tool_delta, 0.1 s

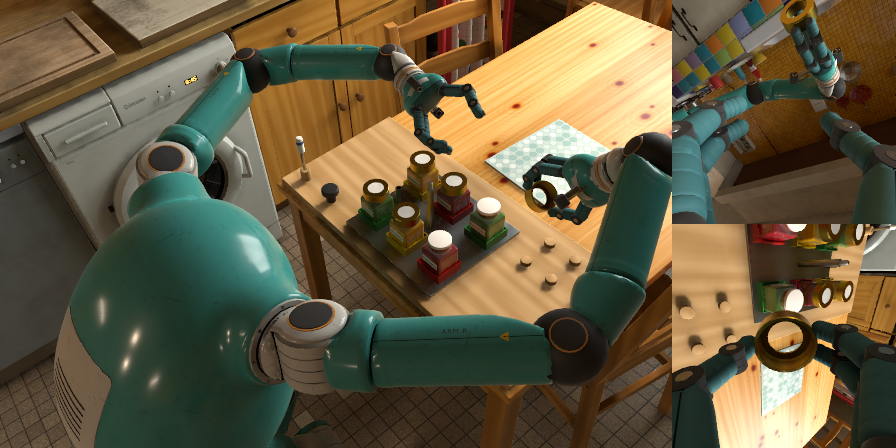R 276 786 769, -40 77 51, -50 -64 58, 46, tips 0 -31 145, 12 31 147, -12 31 146. L 142 706 875, 47 7 -88, 76 -54 37, 64, tips 0 41 145, 12 -40 147, -12 -40 147. Base. Camera 1747, -8 73 68, 99 11 0

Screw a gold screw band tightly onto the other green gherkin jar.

R513526472477492499485t500519494i500483496m500483496 L503515538489484490501t500500500i500500500m500500500 B500500500
